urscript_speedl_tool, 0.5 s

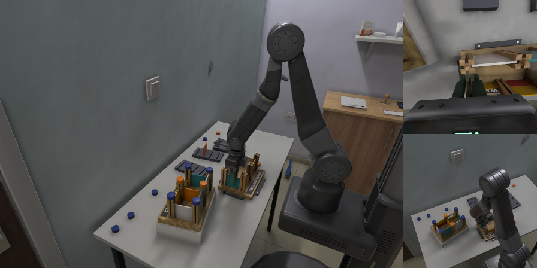R 144 671 856, 0 100 0, 48 0 88, 20. Base. Camera 747, 0 47 88, 100 -1 0

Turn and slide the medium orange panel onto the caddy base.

speedl(in_tool([0.048, 0.040, -0.137, 0.00, 0.00, 0.44]), a=5)
rq_move(209)
set_base([0.000, 0.000, 0.000])
